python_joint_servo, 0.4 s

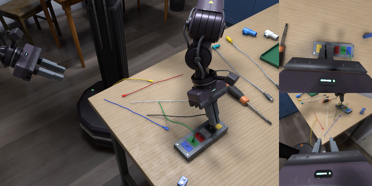R joints 69 22 -71 73 -67 26 -148, 499 84 159, -26 77 -58, 95 32 0, 28. L joints 68 78 -83 84 -57 -26 -40, 517 577 66, 32 36 -88, 76 -65 0, 4. Torso joints 725. Camera 951 473 605, -67 -19 -72, -23 97 -4
right.servo_j([1.206, 0.378, -1.238, 1.276, -1.175, 0.456, -2.591])
right.gripper.move(0.028)
left.servo_j([1.185, 1.360, -1.446, 1.463, -0.988, -0.453, -0.701])
left.gripper.move(0.004)
torso.move(0.725)

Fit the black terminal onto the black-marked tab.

right.servo_j([1.206, 0.379, -1.237, 1.277, -1.175, 0.455, -2.591])
left.servo_j([1.213, 1.309, -1.420, 1.344, -1.093, -0.335, -0.736])
left.gripper.move(0.000)
